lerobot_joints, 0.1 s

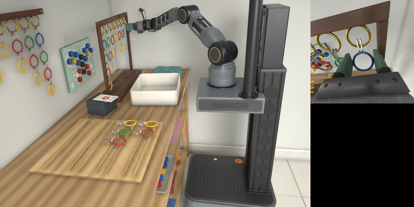R joints 44 49 60 104 48 -112, 675 -398 349, 100 5 -5, 5 -100 -1, 54. Torso joints 469. Base. Camera 99 1367 580, 22 -89 -40, -98 -21 -7
{"j1.pos": 43.6, "j2.pos": 49.0, "j3.pos": 59.7, "j4.pos": 103.8, "j5.pos": 48.0, "j6.pos": -112.1, "grip.pos": 58, "t1.pos": 469.0, "forward.pos": 0.0, "left.pos": 0.0, "turn_left.pos": 0.0}

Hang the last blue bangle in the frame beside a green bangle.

{"j1.pos": 43.8, "j2.pos": 49.0, "j3.pos": 61.0, "j4.pos": 104.8, "j5.pos": 48.6, "j6.pos": -113.7, "grip.pos": 72, "t1.pos": 469.0, "forward.pos": 0.0, "left.pos": 0.0, "turn_left.pos": 0.0}
